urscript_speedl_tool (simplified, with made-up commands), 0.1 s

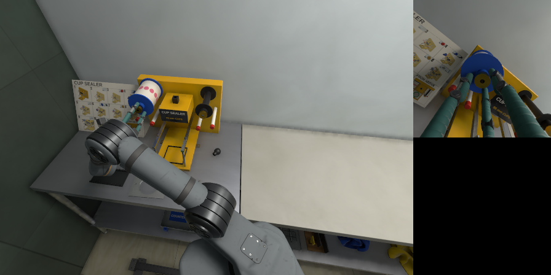R -311 524 651, 15 0 99, 14 -99 -2, 45. Base. Head -15 47. Camera 808, 0 73 68, 100 0 0

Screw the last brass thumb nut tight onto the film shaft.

speedl(in_tool([-0.006, 0.002, 0.003, -0.04, 0.07, -1.75]), a=5)
rq_move(207)
set_base([0.000, 0.000, 0.00])
set_head([0.00, 0.00])
